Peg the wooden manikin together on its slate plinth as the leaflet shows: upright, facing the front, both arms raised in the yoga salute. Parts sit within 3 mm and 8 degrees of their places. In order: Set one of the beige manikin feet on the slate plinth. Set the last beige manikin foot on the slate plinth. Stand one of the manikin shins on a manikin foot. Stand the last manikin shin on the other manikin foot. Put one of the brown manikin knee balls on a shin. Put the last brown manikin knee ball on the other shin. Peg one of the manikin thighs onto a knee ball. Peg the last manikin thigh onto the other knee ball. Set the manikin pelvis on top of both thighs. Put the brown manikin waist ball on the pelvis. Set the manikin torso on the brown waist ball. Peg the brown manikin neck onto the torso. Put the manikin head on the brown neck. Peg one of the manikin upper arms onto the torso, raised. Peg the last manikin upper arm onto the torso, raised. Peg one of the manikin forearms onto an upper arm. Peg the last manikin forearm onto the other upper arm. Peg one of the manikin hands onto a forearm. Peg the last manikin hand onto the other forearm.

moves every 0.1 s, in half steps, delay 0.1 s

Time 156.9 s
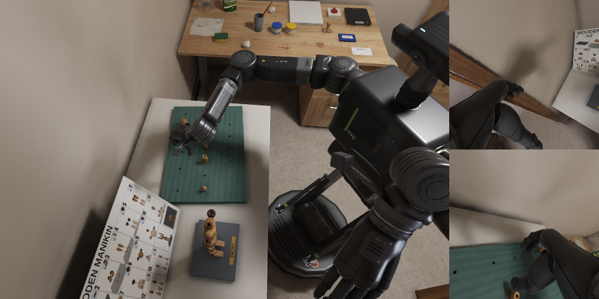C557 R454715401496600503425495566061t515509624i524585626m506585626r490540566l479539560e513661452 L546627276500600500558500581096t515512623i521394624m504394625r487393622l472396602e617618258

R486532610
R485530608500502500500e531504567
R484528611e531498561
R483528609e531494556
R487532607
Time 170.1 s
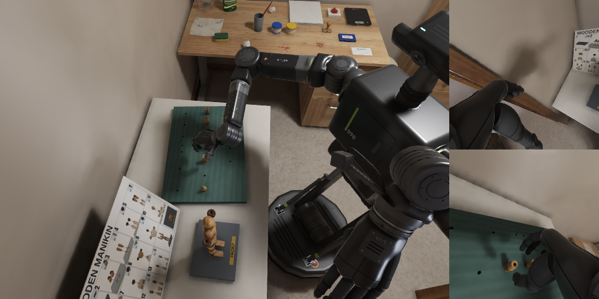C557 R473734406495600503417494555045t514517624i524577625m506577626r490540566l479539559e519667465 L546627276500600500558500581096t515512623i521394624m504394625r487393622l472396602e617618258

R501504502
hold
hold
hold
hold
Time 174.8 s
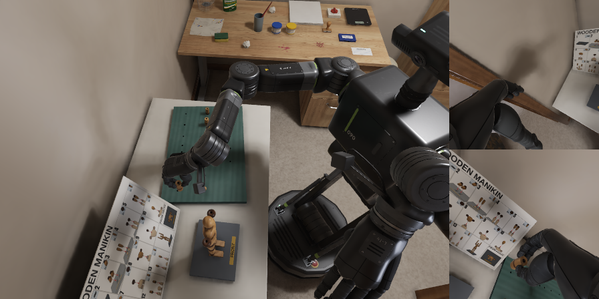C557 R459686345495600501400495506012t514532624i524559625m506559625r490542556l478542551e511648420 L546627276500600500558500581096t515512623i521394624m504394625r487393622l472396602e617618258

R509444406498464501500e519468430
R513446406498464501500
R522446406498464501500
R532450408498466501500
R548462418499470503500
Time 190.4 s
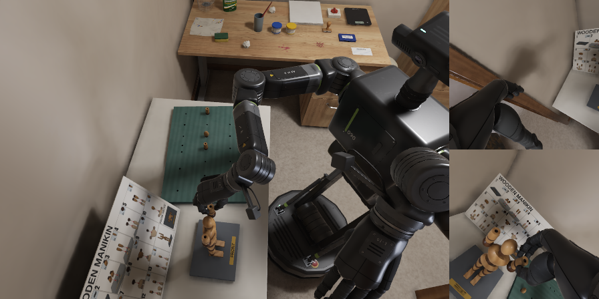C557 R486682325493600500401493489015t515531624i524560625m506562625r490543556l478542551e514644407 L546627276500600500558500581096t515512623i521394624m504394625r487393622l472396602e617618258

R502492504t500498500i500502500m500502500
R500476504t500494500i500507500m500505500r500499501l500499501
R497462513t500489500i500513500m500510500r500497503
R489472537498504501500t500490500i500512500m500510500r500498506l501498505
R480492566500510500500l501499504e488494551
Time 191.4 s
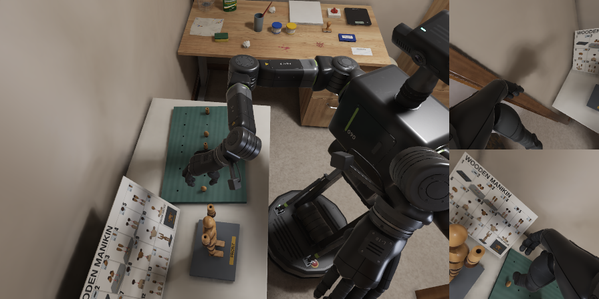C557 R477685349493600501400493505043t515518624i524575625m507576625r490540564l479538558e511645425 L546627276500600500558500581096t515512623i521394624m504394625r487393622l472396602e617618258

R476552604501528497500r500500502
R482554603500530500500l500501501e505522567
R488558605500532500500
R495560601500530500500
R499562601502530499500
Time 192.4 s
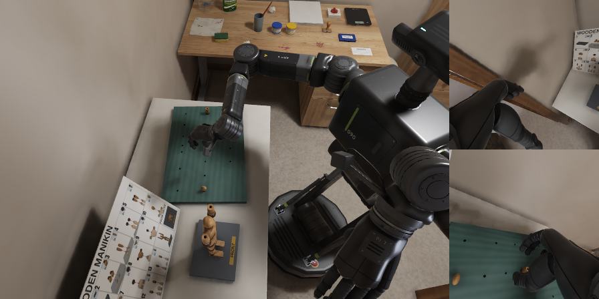C557 R472716400496600503415495553043t515518624i524575625m507576625r490540566l479539560e516661460 L546627276500600500558500581096t515512623i521394624m504394625r487393622l472396602e617618258

R505570594500524500500
R505566585500520500500
R504562574500516500500
R504550552500510500500
R504536530500506500500
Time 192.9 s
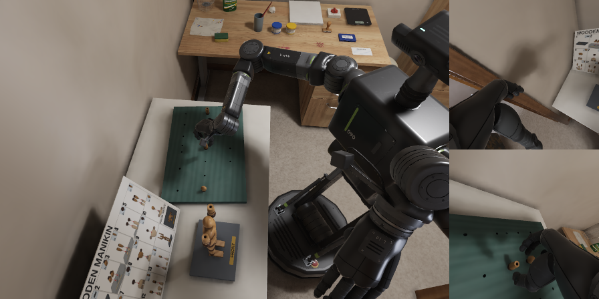C557 R473734422496600504426495568043t515518624i524575625m507576625r490540566l479539560e523665473 L546627276500600500558500581096t515512623i521394624m504394625r487393622l472396602e617618258

R504518512
hold
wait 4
R502498499
R501498497
hold
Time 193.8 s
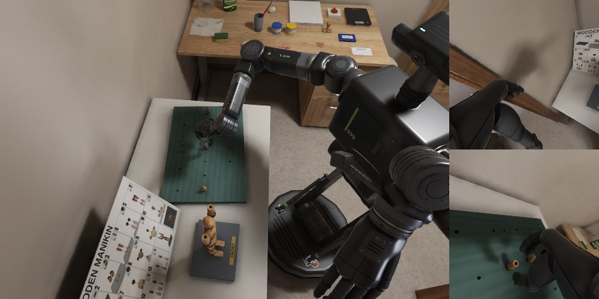C557 R473737424497600504428495569043t515518624i524575625m507576625r490540566l479539560e524667474 L546627276500600500558500581096t515512623i521394624m504394625r487393622l472396602e617618258

hold
hold
R503510501t500504500i500495500m500495500
R503524501
R503534501t500504500i500495500m500495500
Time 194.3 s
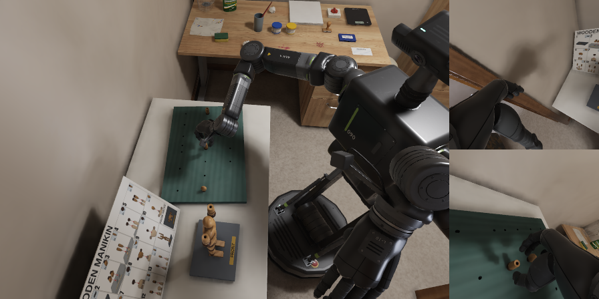C557 R473739424497600504428495569038t515520624i524572625m507573626r490540566l479539560e524667474 L546627276500600500558500581096t515512623i521394624m504394625r487393622l472396602e617618258

R502532499501502502500t500504500i500495500m500494500
R503526501i500495500m500495500
R502516499t500503500i500495500m500494500
R503508501t500503500i500495500m500494500
Rt500504500i500495500m500494500
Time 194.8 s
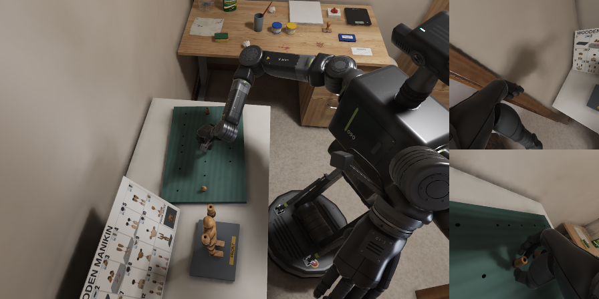C557 R473746424496600504428494569025t515525624i524565625m507564626r490540566l479539560e524671472 L546627276500600500558500581096t515512623i521394624m504394625r487393622l472396602e617618258

Rt500504500i500495500m500494500
Rt499504500i500495500m500495500
Rt499504500i500495500
Rt500504500
Rt501500500i499499500
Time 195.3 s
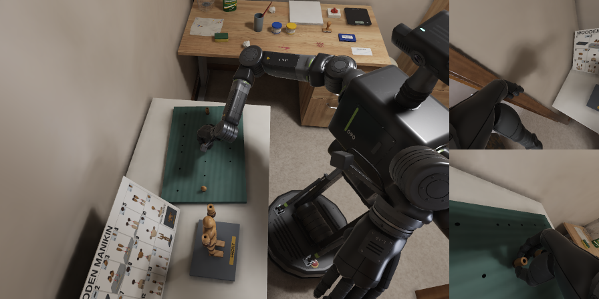C557 R473746424496600504428494569013t515530624i524558626m507558626r490540566l479539560e524671472 L546627276500600500558500581096t515512623i521394624m504394625r487393622l472396602e617618258

Rt501506499i499496499m499495498r500500499l500500499
Rt501513496i498493497m499492496r500500497l500500497
Rt501517494i498491496m499491495l501500497
Rm500492496r500500497
R502488499t501517495i498490497m500491497r500500497l501501498
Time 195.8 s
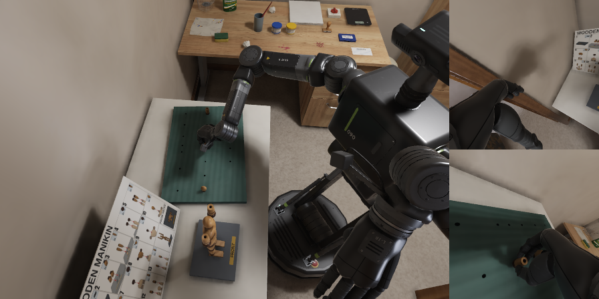C557 R473746424496600504428494569010t515532624i524557625m506556625r490540563l479539557e524671472 L546627276500600500558500581096t515512623i521394624m504394625r487393622l472396602e617618258

R504472498t501516495l501500498
R502450495m499491496r500500497l500500498e498476505
R502428486500498500500e496468504
R500414469500494500500r500501497l500500498e490470494
R498414443500488500500e482476478
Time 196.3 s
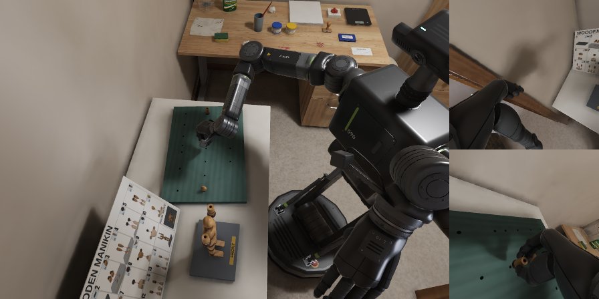C557 R473735422496600504427494569009t515532624i524557626m506555626r490540559l479540554e523667473 L546627276500600500558500581096t515512623i521394624m504394625r487393622l472396602e617618258

R494420422500484500500l500501498e473476460
R494430407500480500500
R495440402500478500500r499501499
R495444397500476500500
R494446395500474500500r500501499l500501499
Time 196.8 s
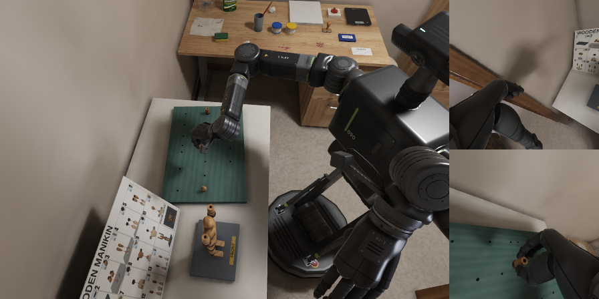C557 R471718401495600503417494556009t515532624i524557626m506555626r490541557l478541552e517662463 L546627276500600500558500581096t515512623i521394624m504394625r487393622l472396602e617618258

R495448397500472500500e478478433
R495446397500470500500e480474429
R498444398500468500500t501516495r500501499e485474434
R502444401498468501500e488476437
R502440401498468501500e491472433
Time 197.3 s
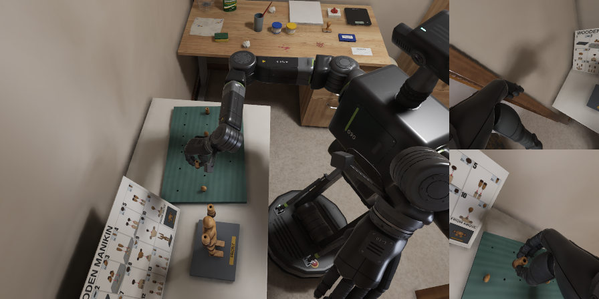C557 R470704374495600503406495533009t515532624i524557626m506555626r490542556l478542551e511657445 L546627276500600500558500582096t515512623i521394624m504394625r487393622l472396602e617618258

R502440403498468501500e494468434
R504438402498466501500
R505436403498468501500
R508434404500468500500
R510432408500468500500
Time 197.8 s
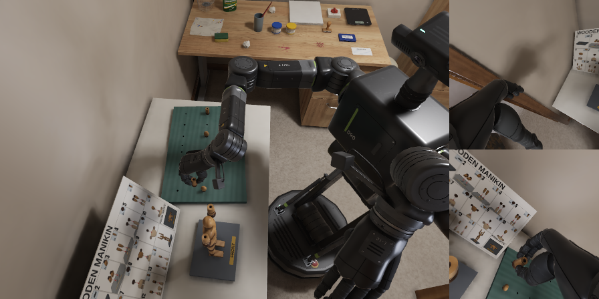C557 R470689349495600500400495505009t515532624i524556626m506555626r490543556l478542551e510649428 L546627276500600500558500581096t515512623i521394624m504394625r487393622l472396602e617618258

R513430411498470501500
R517428413498472501500
R521426413498474501500e521458431
R524424419498476501500
R528422421498478501500
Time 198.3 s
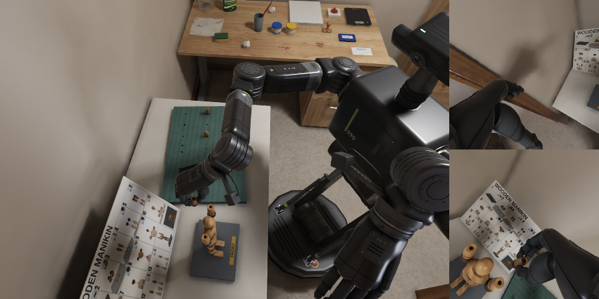C557 R474672325495600499402495480009t515532624i524556626m506555626r490543556l478542551e514641410 L546627276500600500558500581096t515512623i521394624m504394625r487393622l472396602e617618258

R531428424498480501500
R533442427499484503500
R531474437498488501500e534476443
R523514453t500516495e524488459
R513540473e510504479
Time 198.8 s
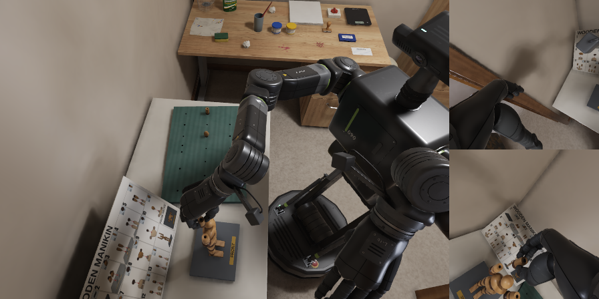C557 R481659306495600498406495466009t515532624i523556626m506555626r490543556l478542551e522632393 L546627276500600500558500582096t515512623i521394624m504394625r487393622l472396602e617618258

R506546490e499516489
R503530501e495520498
R500512504t500511497i499493497m500495497e497508499
Re500502496
Rt501511497m500495498
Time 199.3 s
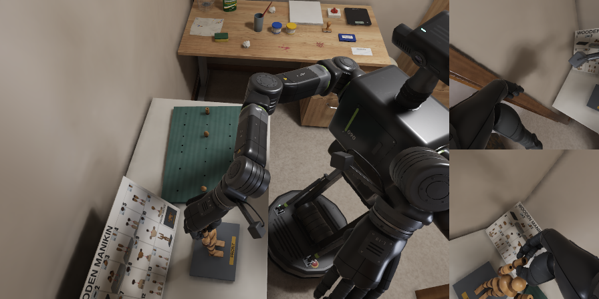C557 R482667304495600498406495466009t513532624i524556625m506555625r490543556l478542551e523634391 L546627276500600500558500581096t515512623i521394624m504394625r487393622l472396602e617617258

R504498503i499494498
hold
R500504504502500499500
R500510504501500497500
R500512504
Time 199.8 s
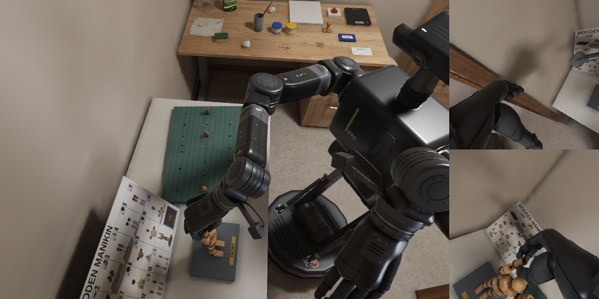C557 R482668304495600499406495466009t513532624i525556625m506556626r490543556l478542551e523634391 L546627276500600500558500581096t515512623i521394624m504394625r487393622l472396602e617618258

R500510504499500498500t503511497m500494497
R502510504
R502510504
R502506504
hold
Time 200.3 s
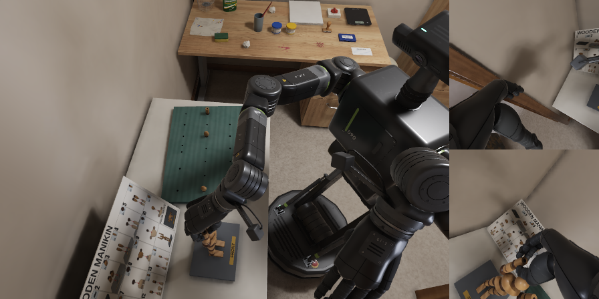C557 R482671304496600498406496466009t514532624i525556625m506555625r490543556l478542551e522636391 L546627276500600500558500581096t515512623i521394624m504394625r487393622l472396602e617618258

hold
R500504504t503513496i497492497
R500506504t503515496i497491497m499493497
Rt503517495i497490496
hold
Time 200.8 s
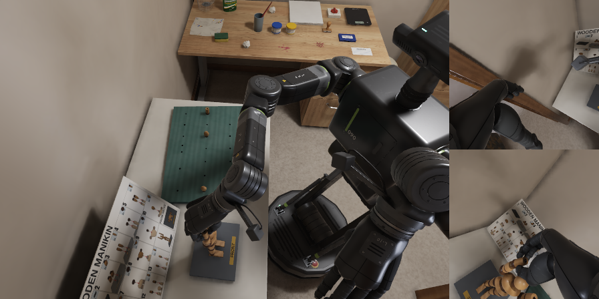C557 R482672304496600498406496466009t514532624i524557626m506555626r490543556l478542551e522637391 L546627276500600500558500581096t515512623i521394624m504394625r487393622l472396602e617618258

Rt503516495
hold
hold
R502504504t501508498i499495498m500496498
R502506504t500501500i500499500m500499500
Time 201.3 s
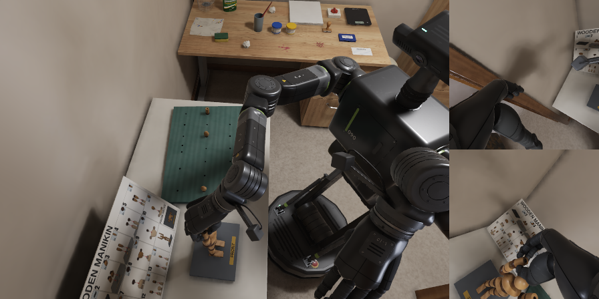C557 R482672304497600498406496466009t514532624i524557626m506555626r490543556l478542551e522637391 L546627276500600500558500581096t515512623i521394624m504394625r487393622l472396602e617618258

R502506504t500499500i500501500m500501500
R502500504t500499500i500502500m500502500
Rt500498500i500502500m500503500
R502492504t500498500i500502500m500503500
R501476506t501492500i499510500m500512500r500500503l500499503
